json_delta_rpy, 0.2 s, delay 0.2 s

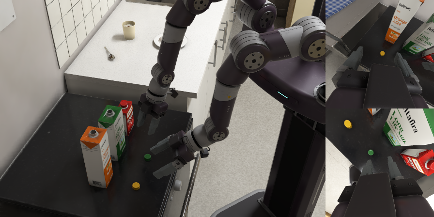R 491 -219 124, 31 -2 -95, 31 -94 12, 45. L 553 -28 152, 75 -33 -57, -40 -91 0, 94. Camera 957 729 1092, -38 -67 -64, -87 50 -1

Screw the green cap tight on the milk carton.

{"right": {"position": {"x": -0.4, "y": 0.1, "z": 0.3}}, "left": {"position": {"x": -0.3, "y": -0.1, "z": 0.2}}}
